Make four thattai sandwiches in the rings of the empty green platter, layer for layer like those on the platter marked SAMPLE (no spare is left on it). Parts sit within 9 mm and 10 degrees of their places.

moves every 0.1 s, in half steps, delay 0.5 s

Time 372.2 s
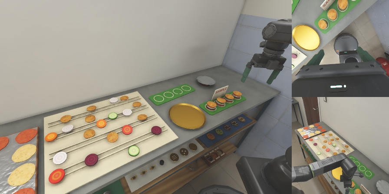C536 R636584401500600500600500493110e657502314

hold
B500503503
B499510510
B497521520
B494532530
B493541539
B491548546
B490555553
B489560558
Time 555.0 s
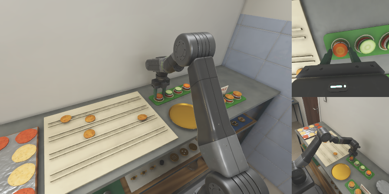C536 R528641444500600500586500550063e542535366

hold
R500490498
R497480496
R484468490
R467460481502500500504
R442464466
R422474455500500500500
R411484451
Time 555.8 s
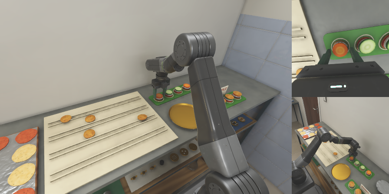C536 R528640444500600500586500550063e542535365

R411492449
R409496449
R409496449
R409498449
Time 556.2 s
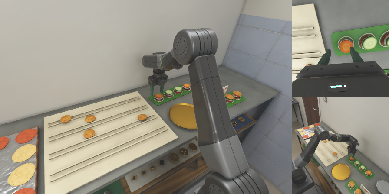C536 R521634440500600500586500550063e540531360

R409498449
R409498449
R411498449
R411500449
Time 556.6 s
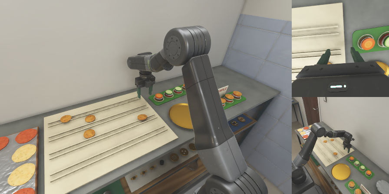C536 R502632430500600500586499550067e531529353

R409500449
R409500449
R411500451
R413504451
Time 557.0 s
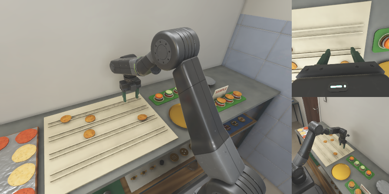C536 R479631417501600500586499550067e520530346

R411508451
R416512452
R422518455
R438522465
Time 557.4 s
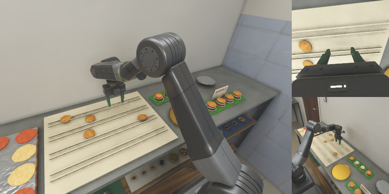C536 R459632406501600500586499550067e510534341

R456522474
R473518484
R487510492
R497504496
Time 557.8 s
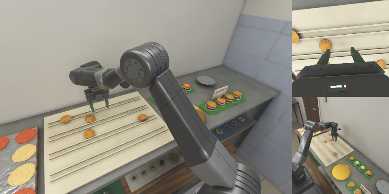C536 R440634396501600500586499550067e500540336

R502500498
hold
hold
hold
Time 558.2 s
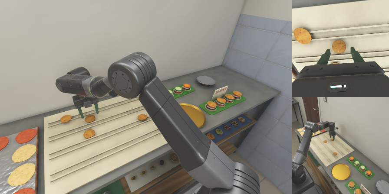C536 R430639391501600500586499550067e495545335

hold
R506496501
hold
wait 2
R502516500500500500497
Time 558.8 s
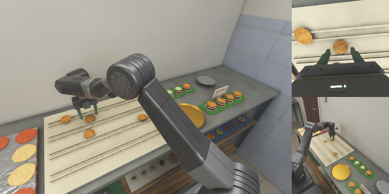C536 R430639391500600500586500550067e495545335

R504530501
R504528501
R502516500
R502506498500500500497
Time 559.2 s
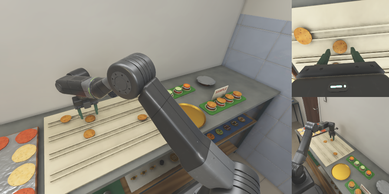C536 R430639391500600500586500550067e496545335

R502502500
R502498500500500502497
R502498500
R504498499500500500497
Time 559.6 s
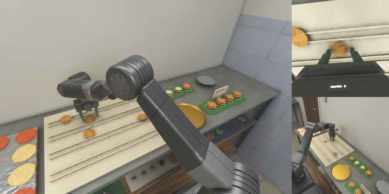C536 R430645391500600500586500550064e494547336

hold
R502498500500500500497
R502492500
R502484500
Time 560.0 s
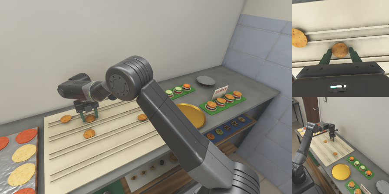C536 R430645391500600500586500550058e494547336

R504470501500500500496
R510458502500500500509
R528450514
R551450527
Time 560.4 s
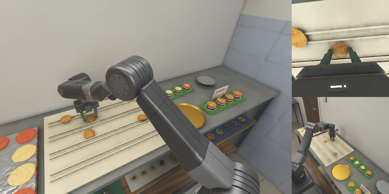C536 R430645391500600500586500550054e494547336

R573460539
R586472547
R593484550
R595492552
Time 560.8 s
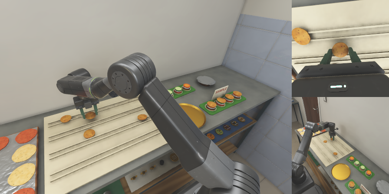C536 R433637393500600500586500550054e497543336

R595494552
R595496552
R595498552
R595498552
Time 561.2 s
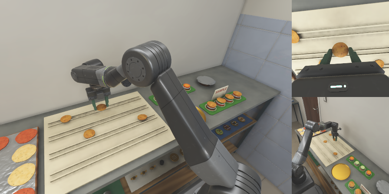C536 R450631403500600500586500550054e508535340

R595498550
R593498550
R593500552
R593500552
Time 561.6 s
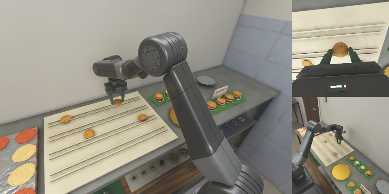C536 R468630413500600500586500550054e515532344

R593498550
R593498550
R595498550
R595498552
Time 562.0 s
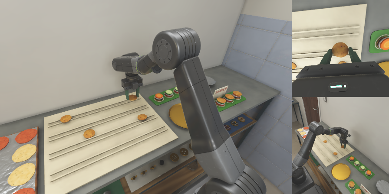C536 R491630426500600500586500550054e527530351

R593498552
R593500550
R593498550
R593498550
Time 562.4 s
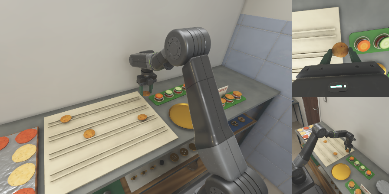C536 R511630438500600500586500550054e536531358

R591500551
R591504551
R589508549
R584510546
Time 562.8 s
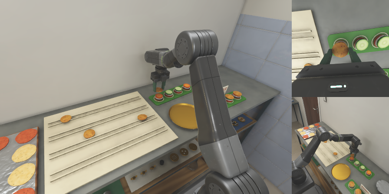C536 R529630448500600500586500550054e542533364

R568512536
R553514526
R533512517
R518508509
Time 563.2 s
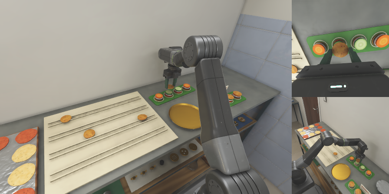C536 R552632461500600500586500550054e553541374

R509504503
hold
hold
hold
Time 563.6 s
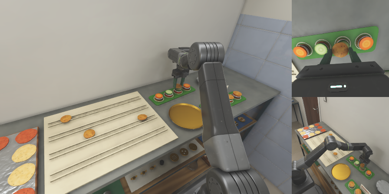C536 R564635468500600500586500550054e559547380

hold
hold
R495498495
hold
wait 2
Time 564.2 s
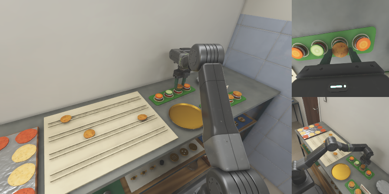C536 R565636469500600500586500550054e559548380

R499508496
R499518496
R499518496
R500510498500500500513
hold
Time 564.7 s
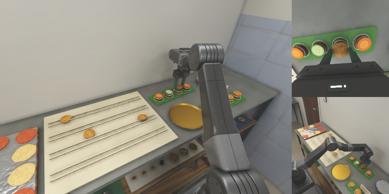C536 R564636468500600500586500550054e559547380

R500500498
hold
hold
hold
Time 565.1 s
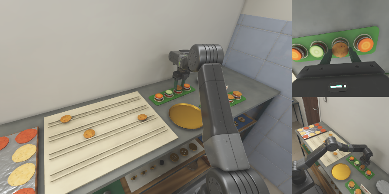C536 R564639468500600500586500550054e559548381

hold
hold
R500488498
R497478494
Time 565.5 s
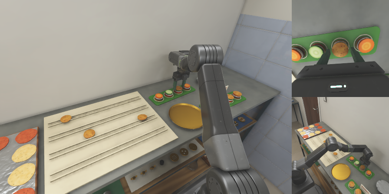C536 R565639468500600500586500550067e559549381

R485470482
R468468464498500498500
R453472447497500496500
R441482434495500497500
R436488429495500497500
R436492427493500497500
R436496427493500497500
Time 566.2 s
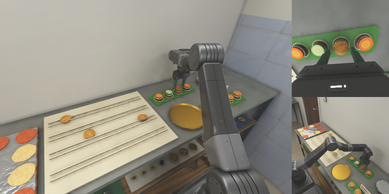C536 R562635466500600500586500550067e558544378

R436498427495500497500
R436498427495500497500
R436498427493500497500
R436498427493500497500
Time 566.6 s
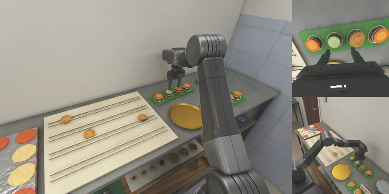C536 R550632452503600496586499550067e551535368

R436498427493500497500
R436498427495500497500
R436502429495500497500
R438502429493500497500
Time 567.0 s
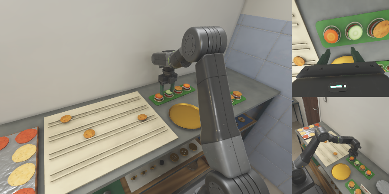C536 R536631436506600493586499550067e545528359

R438506429493500497500
R438512429495500497500
R441516430495500497500
R451518443495500497500
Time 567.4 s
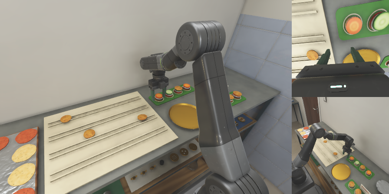C536 R524632422508599489586498550067e540525352

R463518459496500499500
R478516473
R490510485
R497504494
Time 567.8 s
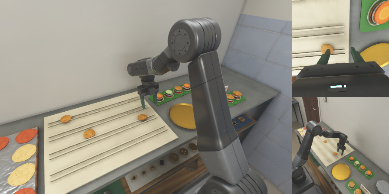C536 R508634405512598485586497550067e532523344

hold
hold
hold
hold
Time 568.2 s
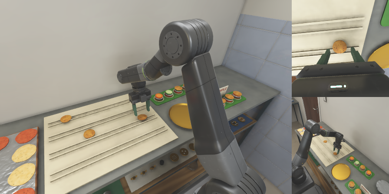C536 R501638397513598483586498551067e528524342

hold
R504500499
hold
hold
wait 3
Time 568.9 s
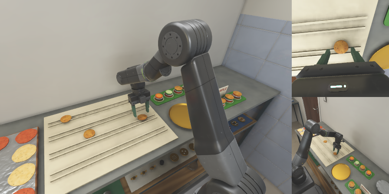C536 R501638397513598483586498551067e528524342

hold
R504514497498500500497
R507528495498500502496
R507526495
R503514495500500500497
R501506496
R502504498500500500497
hold
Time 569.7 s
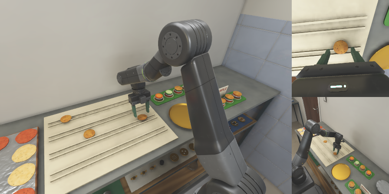C536 R501640397513598482586498551067e527525344

R502498500500500500497
hold
R500498500500500502497
hold
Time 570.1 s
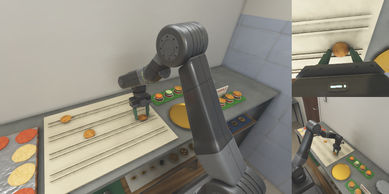C536 R502644396512598482586499551061e527526344

hold
R502492500500500500496
R500484500502500500509
R503470504
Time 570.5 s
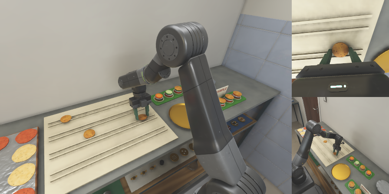C536 R502644396512598481586499551055e527526344

R510458511502500502500
R525454531505500503500
R540458552507500503500
R555468570507500503500
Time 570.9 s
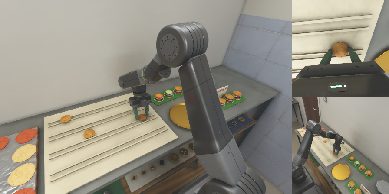C536 R502643396512598482586499551054e527525344

R563480581507500505500
R566488585507500505500
R568494585509500505500
R568498585509500505500
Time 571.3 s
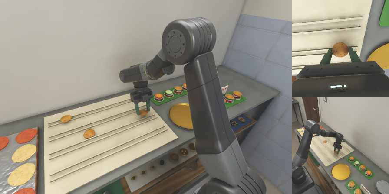C536 R505634401510598485586499550055e532522343

R568500585509500503500
R566502585509500503500
R565504583507500505500
R563508579507500505500
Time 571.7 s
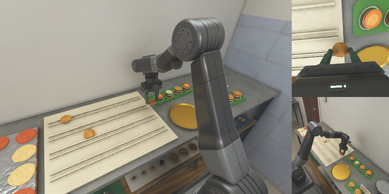C536 R517631417507599488586500550055e538524349

R558510574509500503500
R546512560509500503500
R533514543
R520512525
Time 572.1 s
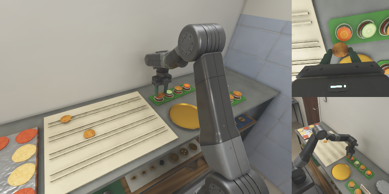C536 R533631438503600495586500550055e546530362

R512508512
R505502503
hold
hold
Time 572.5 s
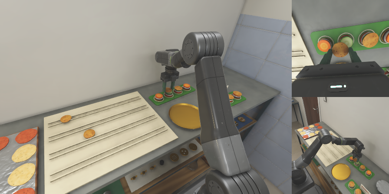C536 R545634453500600499586500551055e550537370

hold
hold
R497498496
hold
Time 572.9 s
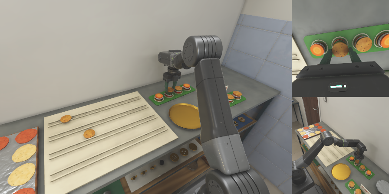C536 R547635456500600500586500550055e551539372

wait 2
R499510496
R499520496
R500518498
R500510498502500502512
hold
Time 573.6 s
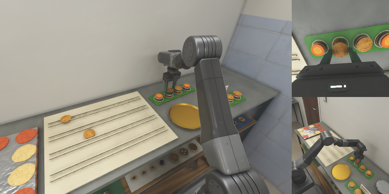C536 R547635456500600500586500550055e551539372

hold
R500498498
hold
hold
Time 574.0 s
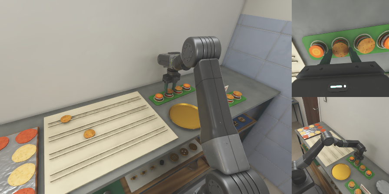C536 R546639456500600500586500550055e550540373

hold
hold
R500490498
R497480496
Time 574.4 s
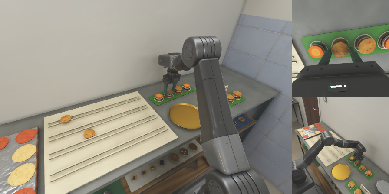C536 R547639456500600500586500550067e551540373

R483470484
R467468469
R446474452
R430480440
R419488434
R416494430
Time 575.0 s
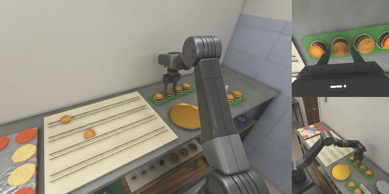C536 R546637456500600500586500550067e550538371

R416498428
R416496428
R416498426
R414498428
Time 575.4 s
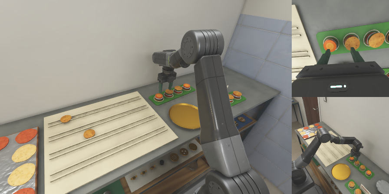C536 R533632445500600501586500550067e544530361

R416498428
R416498428
R416500428
R416498430
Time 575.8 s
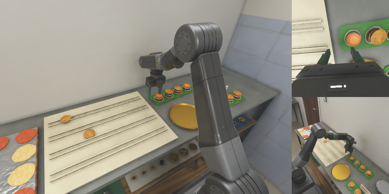C536 R517632431500600501586500550067e539526354

R416498430
R416498428
R416500428
R416500430
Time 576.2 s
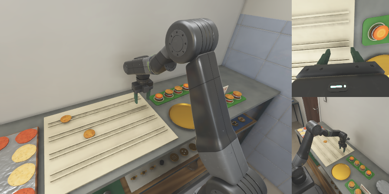C536 R496632414500600501586499550067e530523342

R416500430
R418500430
R418502430
R418508430
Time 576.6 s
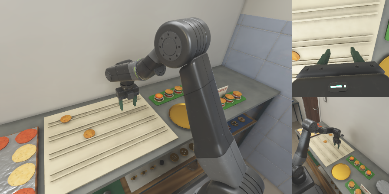C536 R477631398500600501586499550067e522523334

R423514433
R430518440
R446522454
R460522466
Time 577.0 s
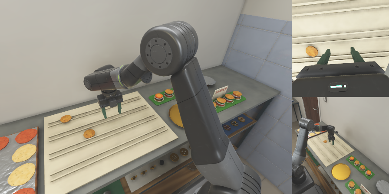C536 R459632383500600501586499550067e514524327

R477518479
R488510490
R497504494
R502500498
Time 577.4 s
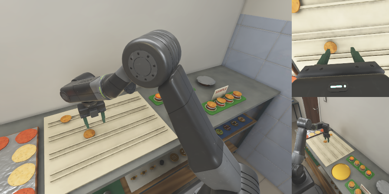C536 R442636369500600501586499551067e505529322

hold
hold
hold
hold
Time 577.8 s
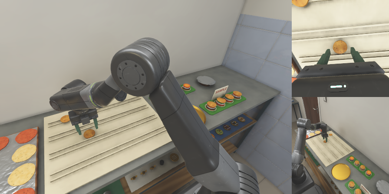C536 R437639365500600501586500550067e502531321

R504498499
R506498501
hold
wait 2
R502514500500500500497
